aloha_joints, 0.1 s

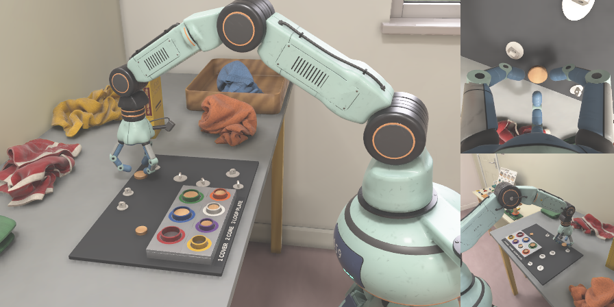R joints 34 46 70 5 58 -100, 502 -347 31, 0 0 -100, 45 89 0, 44, tips 0 -30 133, 26 15 133, -26 15 133. Torso joints 279. Base. Camera 484 840 633, -17 -88 -44, -98 20 -3
[0.591, 0.795, 1.228, 0.088, 1.008, -1.737, 0.31, 0.000, -0.030, 0.133, 0.026, 0.015, 0.133, -0.026, 0.015, 0.133, 0.279, 0.000, 0.000, 0.000]

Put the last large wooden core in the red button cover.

[0.590, 0.810, 1.239, 0.090, 0.982, -1.737, 0.31, 0.000, -0.030, 0.133, 0.026, 0.014, 0.133, -0.026, 0.014, 0.133, 0.279, 0.000, 0.000, 0.000]
